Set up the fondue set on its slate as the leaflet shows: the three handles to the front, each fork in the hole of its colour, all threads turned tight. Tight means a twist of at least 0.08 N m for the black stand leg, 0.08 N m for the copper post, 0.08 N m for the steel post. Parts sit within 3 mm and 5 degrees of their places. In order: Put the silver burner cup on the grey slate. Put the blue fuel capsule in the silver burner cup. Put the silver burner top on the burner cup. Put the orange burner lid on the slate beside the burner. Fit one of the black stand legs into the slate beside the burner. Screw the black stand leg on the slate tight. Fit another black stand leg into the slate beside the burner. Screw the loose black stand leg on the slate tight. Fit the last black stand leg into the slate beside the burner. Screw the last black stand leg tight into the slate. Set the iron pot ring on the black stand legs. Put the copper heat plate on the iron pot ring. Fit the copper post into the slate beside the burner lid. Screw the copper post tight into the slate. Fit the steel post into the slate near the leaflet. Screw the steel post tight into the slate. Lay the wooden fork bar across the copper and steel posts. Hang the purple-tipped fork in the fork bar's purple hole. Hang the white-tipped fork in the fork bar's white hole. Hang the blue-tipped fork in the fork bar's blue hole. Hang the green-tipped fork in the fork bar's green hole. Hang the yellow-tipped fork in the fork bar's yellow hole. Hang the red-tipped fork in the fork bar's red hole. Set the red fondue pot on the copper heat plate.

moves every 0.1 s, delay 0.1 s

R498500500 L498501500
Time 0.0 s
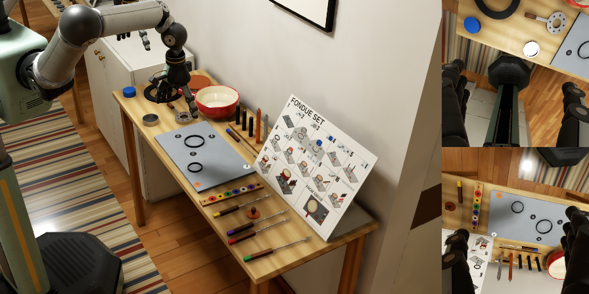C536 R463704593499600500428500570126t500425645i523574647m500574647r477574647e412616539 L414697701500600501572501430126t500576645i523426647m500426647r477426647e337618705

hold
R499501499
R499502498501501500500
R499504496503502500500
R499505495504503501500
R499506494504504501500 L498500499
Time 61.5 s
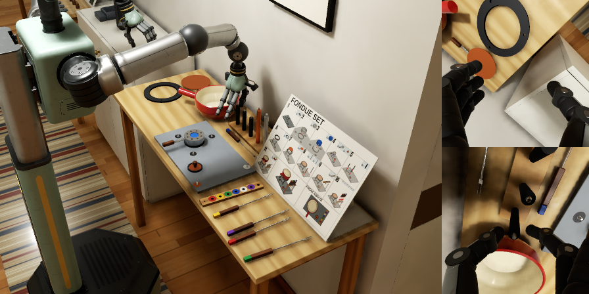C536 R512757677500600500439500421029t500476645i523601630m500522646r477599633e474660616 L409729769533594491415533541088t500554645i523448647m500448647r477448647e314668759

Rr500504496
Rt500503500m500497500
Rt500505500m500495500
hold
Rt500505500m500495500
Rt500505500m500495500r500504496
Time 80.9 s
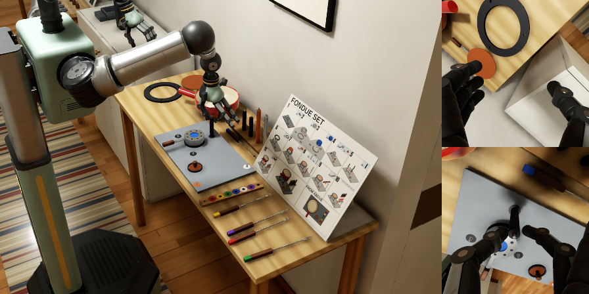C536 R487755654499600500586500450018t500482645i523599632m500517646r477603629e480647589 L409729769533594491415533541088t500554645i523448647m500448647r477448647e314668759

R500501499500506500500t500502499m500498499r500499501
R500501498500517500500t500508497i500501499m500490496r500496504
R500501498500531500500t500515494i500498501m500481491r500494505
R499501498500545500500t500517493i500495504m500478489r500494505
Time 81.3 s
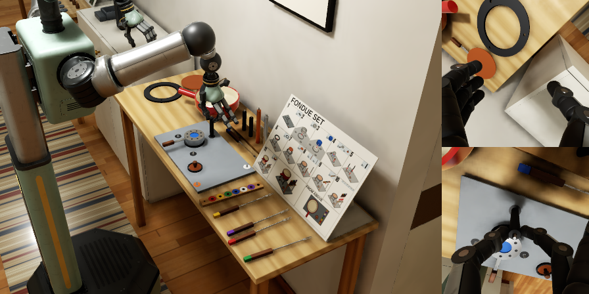C536 R487756654499600499576500435012t500484645i523598633m500513646r477601630e480648589 L409729769533594491415533541088t500554645i523448647m500448647r477448647e314668759

R499500498500554500500t500518492i500494504m500477488r500494505
R499500498500558500500i500496503m500478489r500494505
R499500498500558500500t500516493i500498502r500494505
R499500498500557500500m500479490r500494504
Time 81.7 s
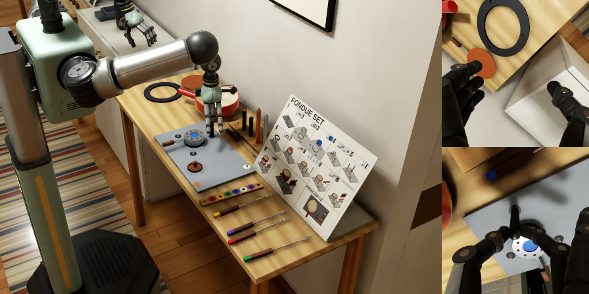C536 R486756654499600500505500400010t500485644i523589640m500512645r477594636e482653587 L409729769533594491415533541088t500554645i523448647m500448647r477448647e314668759

R499501498500558500500
R499501498500558500500i500499500m500480491r500497502e500501502
R499500498499558500500t500515494i500498501r500495503e499497504
R499501498499558500500i500497502e500501503
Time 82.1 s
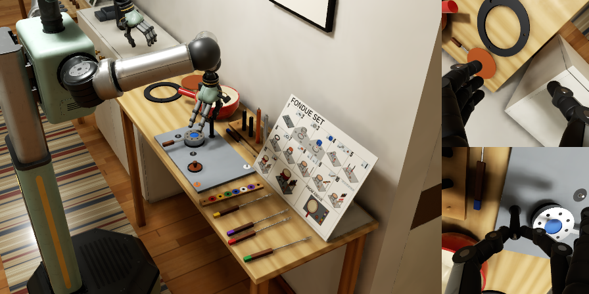C536 R486756654499600500435499424010t500485644i523589640m500512645r477589640e484657586 L409729769533594491415533541088t500554645i523448647m500448647r477448647e314668759

R499501498500559500500i500495503m500481491r500497502e499498502
R500501498500558500500r500497501
R499501499500557500500t500514494i500498501m500482492e499497503
R499501498500558500500i500498501
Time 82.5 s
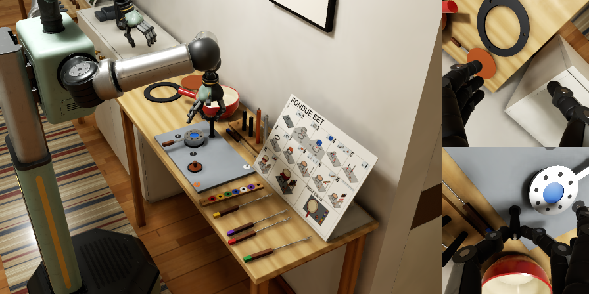C536 R486756655499600499401499511010t500485644i523584643m500512645r477584643e484658586 L409729769533594491415533541088t500554645i523448647m500448647r477448647e314668759

R499501498500559500500r500496502e500501501
R500501498500558500500m500483492r500495502e499497502
R500501498500557500500i500498501
R500501499500559500500t500513495r500497501e499497503
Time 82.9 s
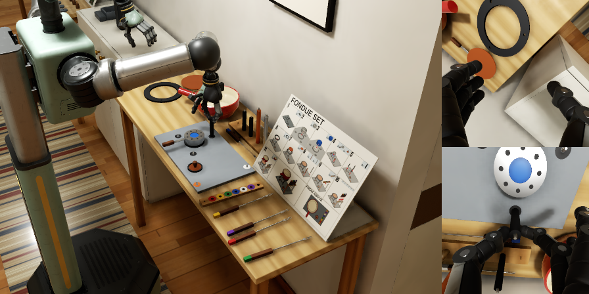C536 R487756655499600499444500583010t500485644i523583643m500513646r477580644e483657586 L409729769533594491415533541088t500554645i523448647m500448647r477448647e314668759

R500501499500559500500
R499501499500557500500e499497502
R500501498500558500500e499497501
R500501498500558500500
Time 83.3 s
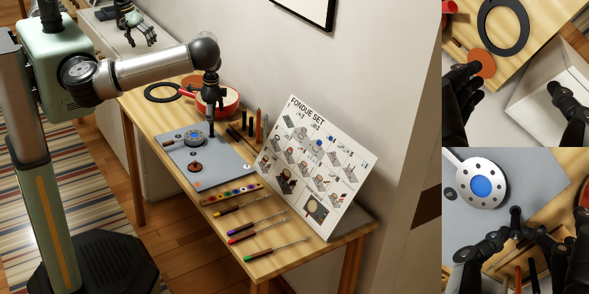C536 R487756655499600499518501598010t500485644i523582644m500513646r477578645e483657586 L409729769533594491415533541088t500554645i523448647m500448647r477448647e314668759

R500501499500551500500
R500501498500538500500e501504500
R500501498500524500500e499495502
hold
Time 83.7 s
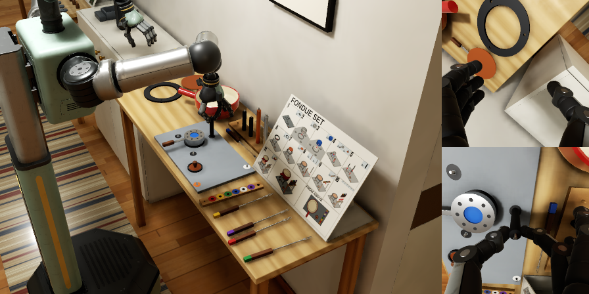C536 R487756654499600499581501558010t500485644i523582644m500513646r477578645e484660586 L409729769533594491415533541088t500554645i523448647m500448647r477448647e314668759

R500501499500502500500
hold
hold
R500500499t500507498m500491497
R500500499500498500500t500500499m500499500
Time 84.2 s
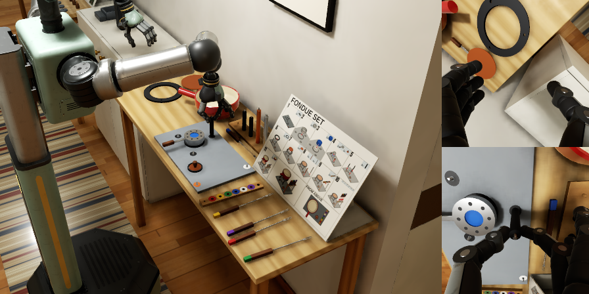C536 R487756655499600499584501554010t500485645i523582644m500513646r477578645e484659586 L409729769533594491415533541088t500554645i523448647m500448647r477448647e314668759

R500500499500489500500t500499500m500501500
R500500499500477500500
R499500499501462500500t500500499m500501500
R499500498501450500500t500499500m500501500e497489503
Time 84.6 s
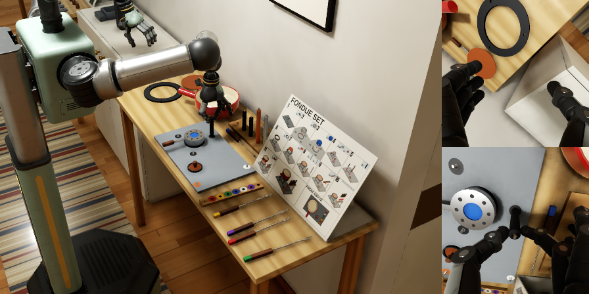C536 R487756655499600499569501573014t500483645i523582644m500515646r477578645e484658587 L409729769533594491415533541088t500554645i523448647m500448647r477448647e314668759

R499500498500444500500t500498500m500502500
R499501499500443500500t500498500e495485507
R499501499501442500500t500499500
R499500499501443500500t500499500i500508495m500501500r500509495
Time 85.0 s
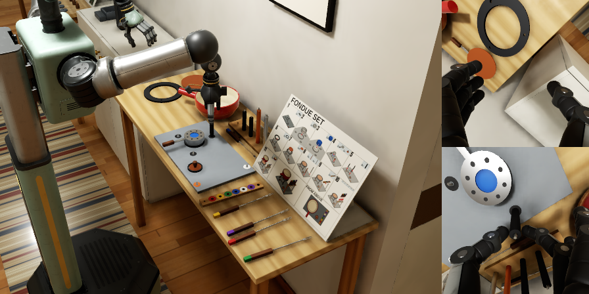C536 R487756655499600499492501600017t500481645i523582644m500516646r477578645e482653588 L409729769533594491415533541088t500554645i523448647m500448647r477448647e314668759

R499501498500443500500t500499500i500512492m500501500r500516491e494486507
R499501498500443500500i500513492m500501500r500517490
R499500499500442500500i500513491m500501500r500512492e497493504
R500500499501443500500i500510492r500509493
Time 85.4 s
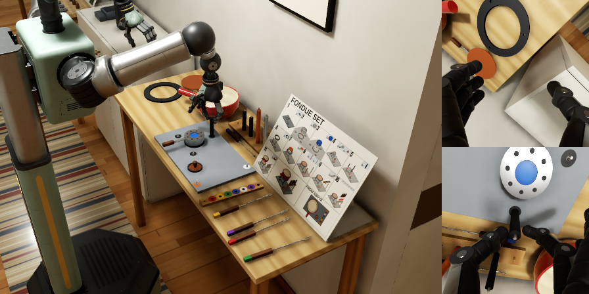C536 R486756654499600499419500559019t500481645i523594636m500517646r477593637e480648590 L409729769533594491415533541088t500554645i523448647m500448647r477448647e314668759

R500501498501444500500r500507494e500500500
R500501498500444500500i500503497r500505496
R500501498500443500500i500504496e500501501
R499500499501443500500i500504496
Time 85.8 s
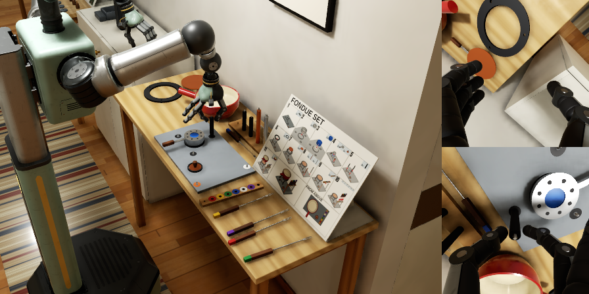C536 R487756654499600499402499479020t500480645i523598633m500518646r477600630e480647590 L409729769533594491415533541088t500554645i523448647m500448647r477448647e314668759

R499501498501442500500r500502499e501501499
R500500498500442499500
R500501498500443500500e500501501
R500501499500443500500
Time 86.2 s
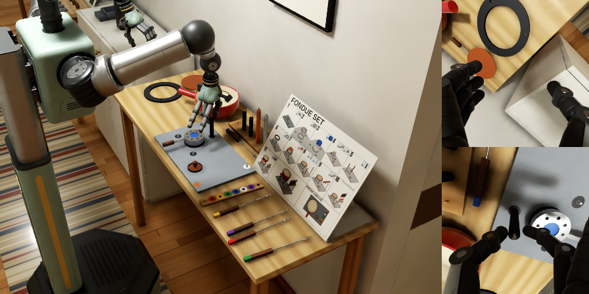C536 R486756654499600499444499417020t500480645i523598633m500518646r477603629e480646590 L409729769533594491415533541088t500554645i523448647m500448647r477448647e314667759

R500501499501443500500i500504496e501502499
R500500499501442500500
R500501498500442500500e500501500
R500500499500446500500i500506494
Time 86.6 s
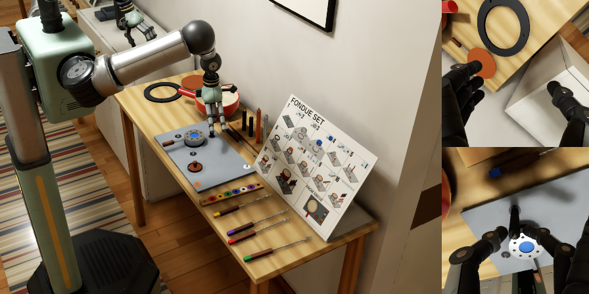C536 R487756654499600499537500407020t500480645i523598633m500518646r477603629e480646590 L409729769533594491415533541088t500554645i523448647m500448647r477448647e314667759

R500500499500457500500
R500500499501469500500e500500501
R499501498501483500500i500504496
R500501498500494500500
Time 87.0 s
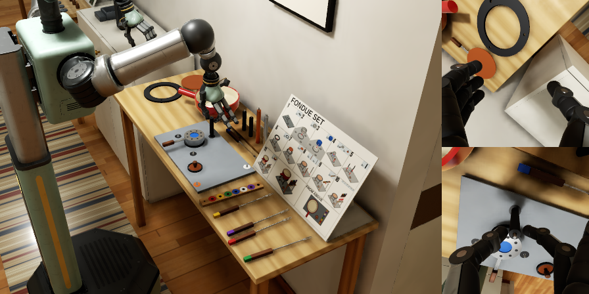C536 R487756654499600500582501442020t500480645i523599632m500518646r477603629e479646590 L409729769533594491415533541088t500554645i523448647m500448647r477448647e314668759

hold
hold
R499501499t500501500m500499500
R499502499t500505500i500504496m500496500
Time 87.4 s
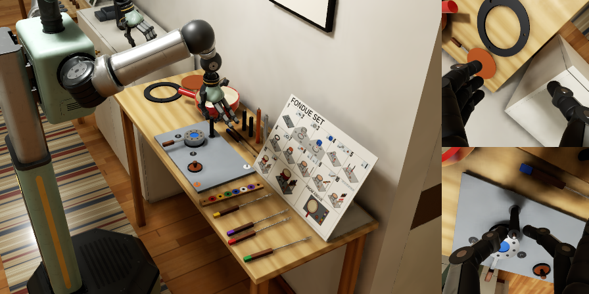C536 R487756654499600499583500444020t500480645i523598633m500518646r477603629e480646590 L409729769533594491415533541088t500554645i523448647m500448647r477448647e314668759

hold
R499501498501502500500m500496500
R499501498501512500500t500502499m500498499
R500501498500524500500t500508496i500502498m500488495r500497502
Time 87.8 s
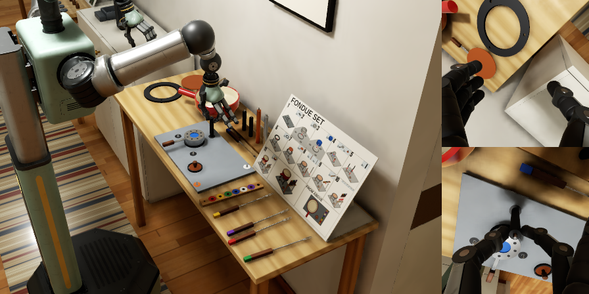C536 R487756654499600500582501443014t500483645i523598633m500515646r477603629e480647590 L409729769533594491415533541088t500554645i523448647m500448647r477448647e314668759

R500501498500538500500t500514494i500499501m500479490r500494505
R499501498500550500500t500516493i500496503m500478489r500494505
R499500499500555500500t500517493i500495504m500477489r500494505
R500500499500556500500i500494504r500494505
